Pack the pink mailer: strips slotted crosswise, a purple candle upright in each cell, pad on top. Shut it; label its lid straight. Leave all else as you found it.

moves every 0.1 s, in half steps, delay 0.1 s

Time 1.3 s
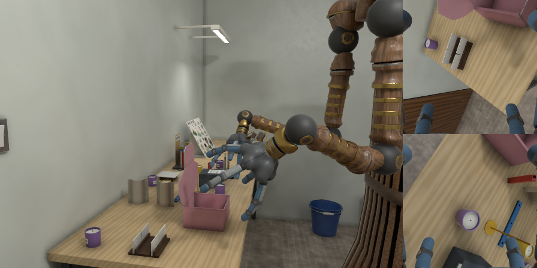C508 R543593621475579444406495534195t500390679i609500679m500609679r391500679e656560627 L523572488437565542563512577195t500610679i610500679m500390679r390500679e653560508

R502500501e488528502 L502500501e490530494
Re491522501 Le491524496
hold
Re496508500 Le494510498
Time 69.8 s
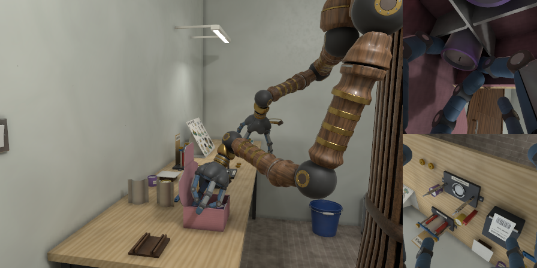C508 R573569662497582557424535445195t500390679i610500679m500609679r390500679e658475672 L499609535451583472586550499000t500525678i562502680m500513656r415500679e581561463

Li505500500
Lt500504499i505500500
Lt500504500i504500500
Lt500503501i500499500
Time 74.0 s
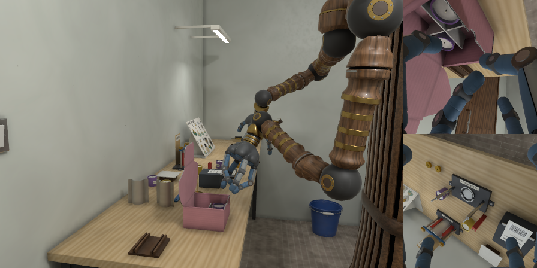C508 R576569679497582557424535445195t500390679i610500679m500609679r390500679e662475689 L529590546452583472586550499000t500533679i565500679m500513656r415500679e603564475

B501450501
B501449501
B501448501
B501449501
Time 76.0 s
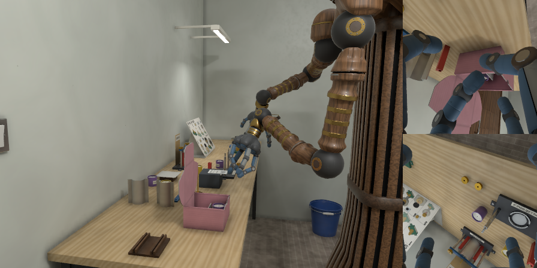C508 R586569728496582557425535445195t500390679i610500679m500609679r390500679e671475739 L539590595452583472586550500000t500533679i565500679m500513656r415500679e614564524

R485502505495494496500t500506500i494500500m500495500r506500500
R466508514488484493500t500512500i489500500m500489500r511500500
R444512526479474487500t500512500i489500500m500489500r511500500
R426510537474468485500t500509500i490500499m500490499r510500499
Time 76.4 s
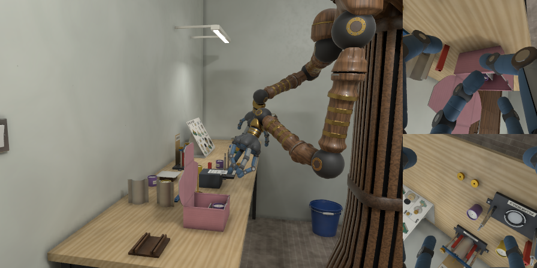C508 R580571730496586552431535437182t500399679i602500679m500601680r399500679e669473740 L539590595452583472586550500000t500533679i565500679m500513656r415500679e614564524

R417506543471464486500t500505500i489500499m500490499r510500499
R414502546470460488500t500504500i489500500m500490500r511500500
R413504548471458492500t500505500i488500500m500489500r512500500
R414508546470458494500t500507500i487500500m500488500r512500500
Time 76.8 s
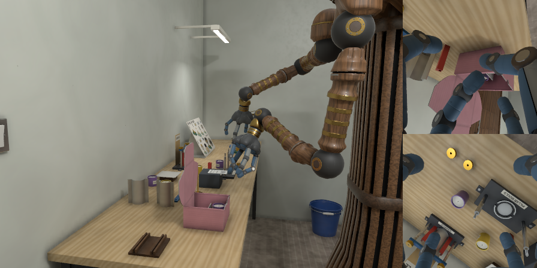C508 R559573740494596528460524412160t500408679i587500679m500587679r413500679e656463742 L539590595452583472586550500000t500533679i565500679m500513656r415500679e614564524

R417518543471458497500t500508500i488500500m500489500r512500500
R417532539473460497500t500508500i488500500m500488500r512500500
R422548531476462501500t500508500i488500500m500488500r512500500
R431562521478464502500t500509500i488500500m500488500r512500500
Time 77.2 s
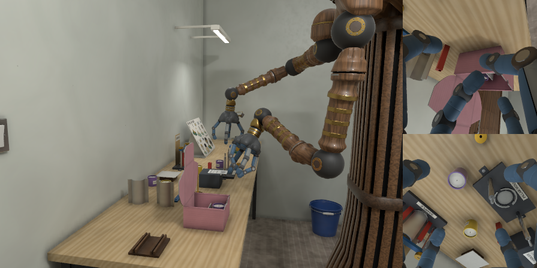C508 R540581748493600505489504401135t500418679i572500679m500573679r428500679e642469741 L539590595452583472586550500000t500533679i565500679m500513656r415500679e614564524

R442568510481468503500t500509500i488500500m500488500r512500500e432568481
R454566502485474505500t500510500i495500500m500495500r505500500e438564478
R468552498490482504500t500510500i495500500m500495500r505500500
R482534497495490502500t500511500m500496500r503500500
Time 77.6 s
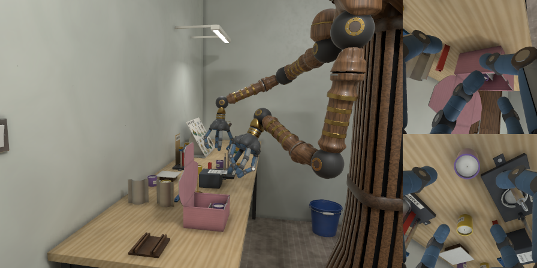C508 R529594749492599490510491401114t500430679i562500679m500564679r437500679e629482737 L539590595452583472586550500000t500533679i565500679m500513656r415500679e615565524

R495516496499496502500t500501500m500497500
Rt500503499i492500499m500491499r508500499
Rt500504500i499500500m500499500r501500500
R503498499500500500500t500505500
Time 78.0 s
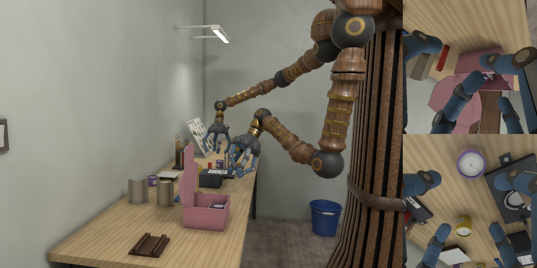C508 R528597749491599489512490401101t500436679i557500678m500557679r443500678e628484736 L539590595452583472586550500000t500533679i565500679m500513656r415500679e615565524

R501498498t500504500
Rt500502500
R502500496
R503516497
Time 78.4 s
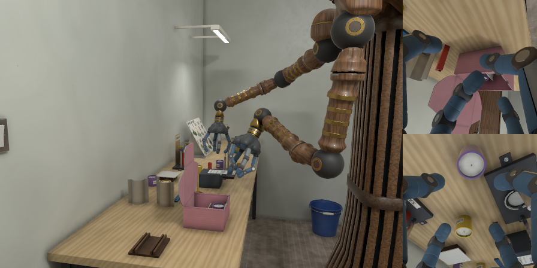C508 R528597749491599489512490401100t500440679i559500679m500560679r441500679e628484736 L539590595452583472586550500000t500533679i565500679m500513656r415500679e615565524

R504532495
R502544494
R502548496e480528485
R502544494
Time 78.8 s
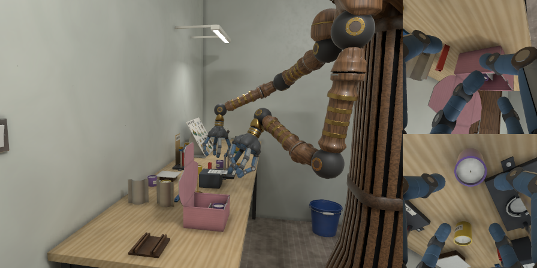C508 R528607749491599489512490401100t500440679i559500679m500560679r441500679e625490734 L539590595452583472586550500000t500533679i565500679m500513656r415500679e615564524

R502536496
R503530497
R503524497
R503512499
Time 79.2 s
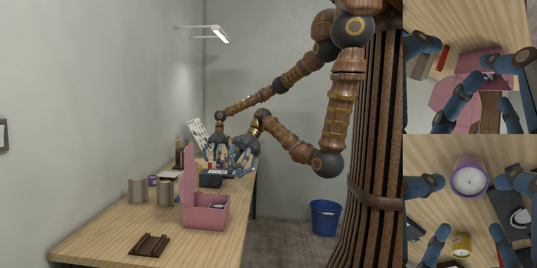C508 R528614749491599489512490401100t500440679i559500679m500560679r441500679e624495731 L539590595452583472586550500000t500533679i565500679m500513656r415500679e615564524

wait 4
R501496498
hold
hold
R503496497
hold
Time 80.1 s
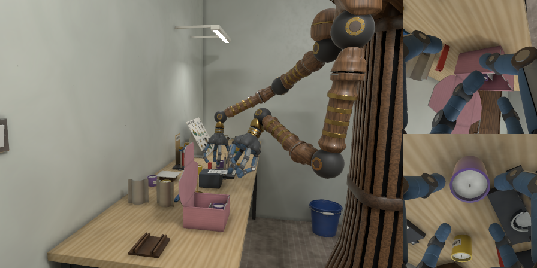C508 R528614749491599489512490401100t500440679i559500679m500560679r441500679e623495731 L539590595452583472586550500000t500533679i565500679m500513656r415500679e615564524

hold
Rt500506500i495500500m500494500r506500500
Rt500511500i489500500m500488500r511500500
Rt500512500i488500500m500488500r512500500
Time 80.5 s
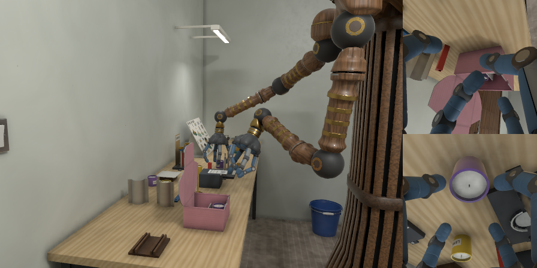C508 R528614749491599489512490401090t500446679i555500679m500555679r445500679e624495731 L539590595452583472586550500000t500533679i565500679m500513656r415500679e615564524

Rt500504500i497500500m500497500r503500500
Rt500504499i494500499m500494499r506500499
Rt500504499i495500498m500494498r506500498
Ri493500498m500493498
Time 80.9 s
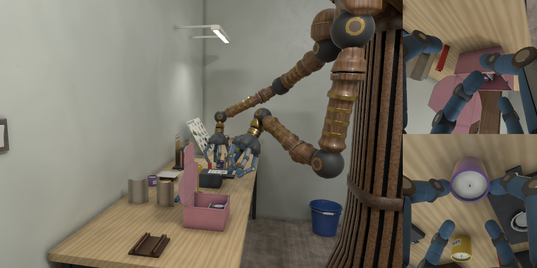C508 R528614749491599489512490401074t500452678i548500678m500546678r454500678e624495731 L539590595452583472586550500000t500533679i565500679m500513656r415500679e615564524

R501496498t500504499r504500499
Rm500497500r503500500
Rt500504499i496498499
hold
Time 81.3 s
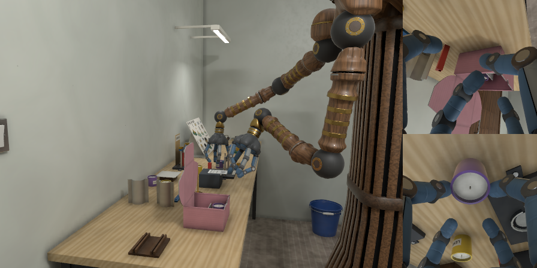C508 R528614749491599489512490401068t500454678i546501678m500542677r458500677e624495731 L539590595452583472586550500000t500533679i565500679m500513656r415500679e615564524

R502488496i495497500r501500500 L496496488
R502472496 L486494470
R503454499e504472512 L473490445502502501500
R503438499 L462484424
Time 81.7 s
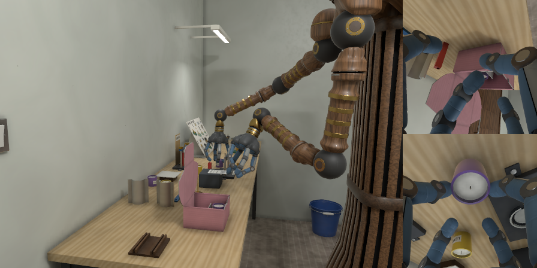C508 R528610748491599489512490401067t500454678i546502679m500541677r459500677e625491733 L536589589452583472586550500000t500533679i565500679m500513656r415500679e619565522

R485432489500496500500 L456478408501502503500
R455438473501486498500 L456476404503502503500
R435448453501478498500 L456476402
R434456436503474499500e437478489 L455474401501500503500
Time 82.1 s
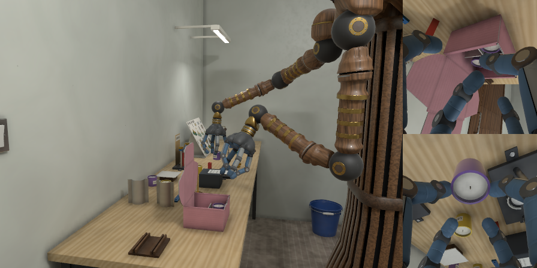C508 R520597743493599489521491403067t500454678i546502679m500541677r459500677e620485734 L527584569450583475586551499000t500533679i565500679m500513656r415500679e630565518

R447462419503472499500e446476490 L457472400501500503500
R465464407503472499500t500504499i495496498m500499500e462478493 L462470400501502503500
R482464402502474501500e477480497 L463470402501502503500
R497466397500476500500e483482499 L463470402501500503500
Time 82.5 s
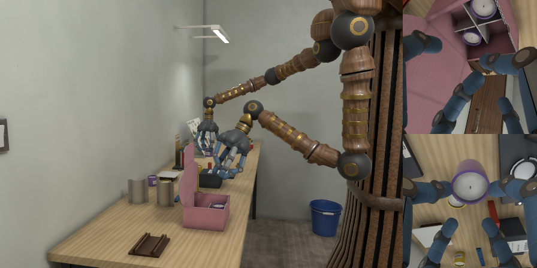C508 R512590727495599490538492408067t500454678i546501679m500541677r459500677e613481733 L518579550450583477586552499000t500533679i565500679m500513656r415500679e635565517

R504468396500478500500e483482499 L461472401501500503500
R508472397500480500500e486486498 L456474402501502503500
R511474396498482499500e486490496 L454474403503502503500
R515476396498482499500e484492496 L454476403
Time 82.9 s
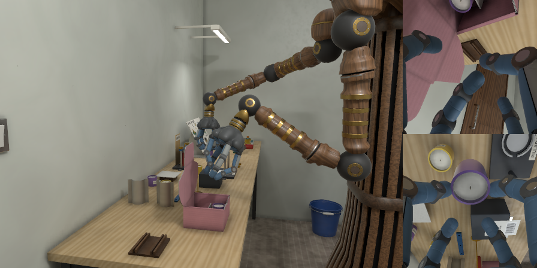C508 R514584702497599489554493416066t500454678i546501679m500540677r459500677e610475733 L508572526448583479585553499000t500533679i565500679m500513656r415500679e633565517

R520478396499482497500e481492494 L452478402501500503500
R520480396499482497500e473492491 L449480405501502503500
R520482396500482500500e470490490 L446482406
R520484394500484500500e469496487 L443486409502500501500
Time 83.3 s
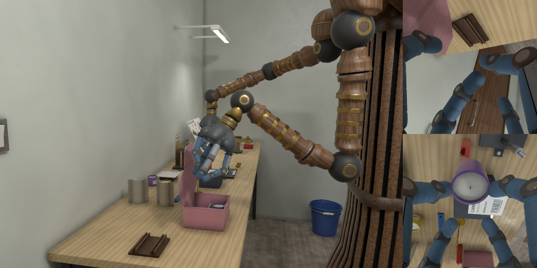C508 R518580680499599489565493424066t500454678i546501679m500540677r459500677e606473732 L497568506447582481584554498000t500533679i565500679m500513656r415500679e623565515

R522486394498486499500e466504484 L438490409504500502500
R522486394498486499500e462502482 L435492412503502503500
R520488396498484499500e454502476 L433496416
R518490395501484498500 L429500421
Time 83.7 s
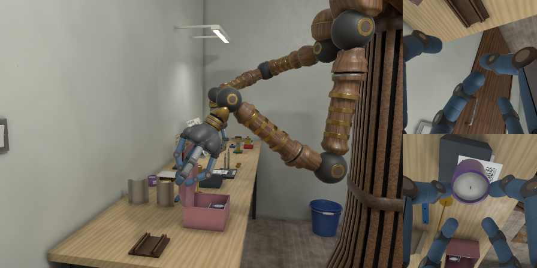C508 R522577657500599489573492432066t500454678i546501679m500540677r459500677e598472728 L482567487446582483584555498000t500533679i565500679m500513656r415500679e608564511

R519492393501486498500 L427506424501500503500
R519492393498486499500 L427508431503502503500
R516494394498486499500e442512458 L439508442
R516496394498486499500e438512452 L458504461
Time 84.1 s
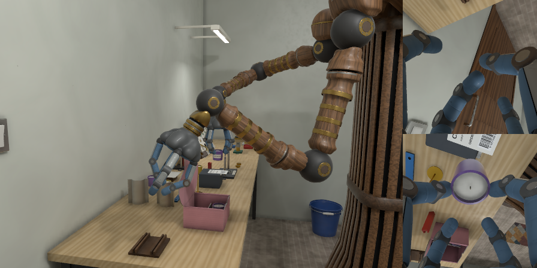C508 R526576634502599489580492440066t500454678i546501679m500540677r459500677e586475720 L467568472445582485583555499000t500533679i565500679m500513656r415500679e594561505

R513498395498486499500e437516448 L478502480
R513500397498486499500e436518441 L494500493
R509500395499486502500e437518437
R507502395499488502500e438520431
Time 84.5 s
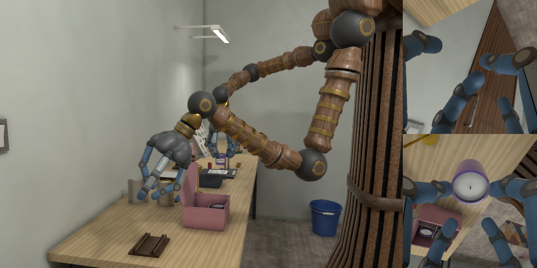C508 R529576611503599489586491449066t500454678i546501679m500540677r459500677e573478708 L464569468445582485583556499000t500533679i565500679m500513656r415500679e592560504

R505506394498488499500e439520427 L501498503
R503508395498488499500e442522422
R500508396499488502500e445520419
R499508398499488502500e448518416
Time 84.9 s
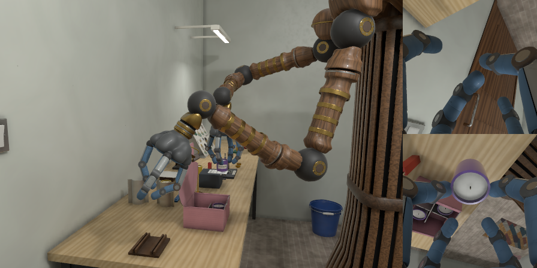C508 R529578588505599489590491457066t500454678i546501679m500540677r459500677e560482690 L464569469445582485583556499000t500533679i565500679m500513656r415500679e592560504

R495510398497488501500e453518411
R493512397497488501500
R490514398497488501500
R488516400497488501500 L504498502
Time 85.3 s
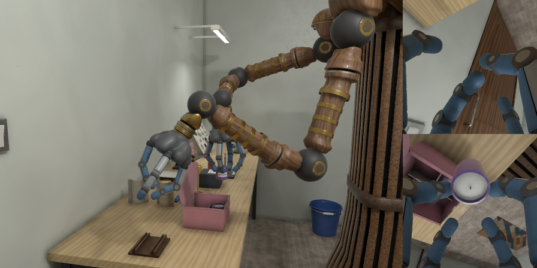C508 R528581568506599489593490465066t500454678i546501679m500540677r459500677e553485675 L464569469445582484583556499000t500533679i565500679m500513656r415500679e592560504

R483518400499488502500e469510398
R481520401499488502500
R479518405497490501500
R480520412497490501500
